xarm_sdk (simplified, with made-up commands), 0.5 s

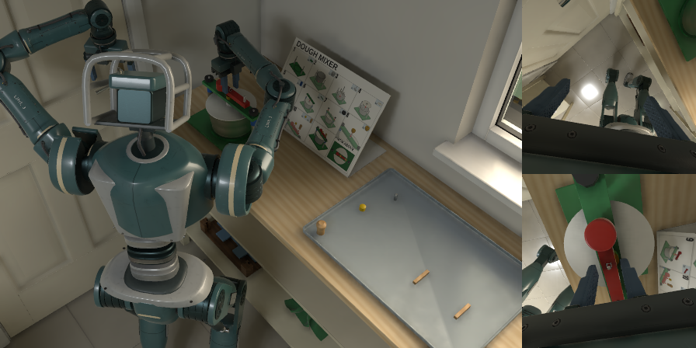R 578 -74 1011, -1 0 -100, 78 -63 -1, 34. L 357 218 1177, 0 0 -100, 0 -100 0, 110. Base. Camera -905 -449 2203, 68 13 -73, 17 -98 -1
right.set_servo_cartesian([577.7, -74.4, 1011.5, -179.5, 0.2, 51.1])
right.set_gripper_position(261)
left.set_servo_cartesian([357.2, 218.2, 1176.6, -180.0, 0.0, 0.0])
left.set_gripper_position(850)
base.move(0.0, 0.0, 0.0)

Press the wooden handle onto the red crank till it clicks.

right.set_servo_cartesian([530.1, -131.3, 1043.6, -179.5, 0.3, 51.1])
left.set_servo_cartesian([357.1, 218.3, 1176.6, -180.0, 0.0, 0.0])
base.move(0.0, -0.1, 0.0)
